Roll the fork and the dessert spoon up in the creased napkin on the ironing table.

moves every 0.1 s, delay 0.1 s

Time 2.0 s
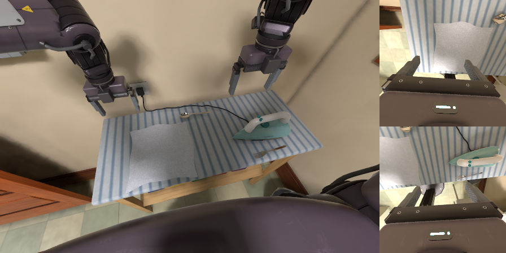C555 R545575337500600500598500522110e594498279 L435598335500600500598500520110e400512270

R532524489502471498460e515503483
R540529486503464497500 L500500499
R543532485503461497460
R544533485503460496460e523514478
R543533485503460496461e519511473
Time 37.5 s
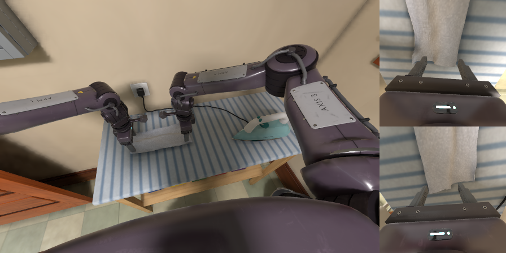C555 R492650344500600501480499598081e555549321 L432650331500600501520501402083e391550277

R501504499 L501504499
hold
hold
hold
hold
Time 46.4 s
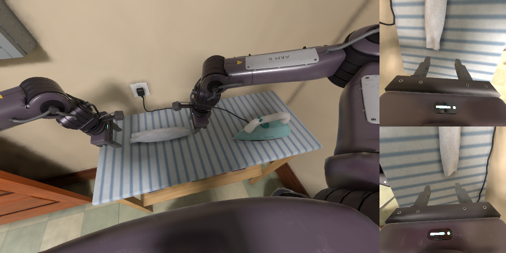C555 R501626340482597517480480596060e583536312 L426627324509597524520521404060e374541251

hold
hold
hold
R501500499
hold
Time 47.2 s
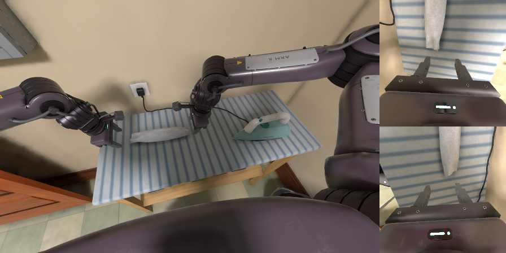C555 R501627340482597517480479596060e583536313 L426627324509597523520521404060e374541251

done
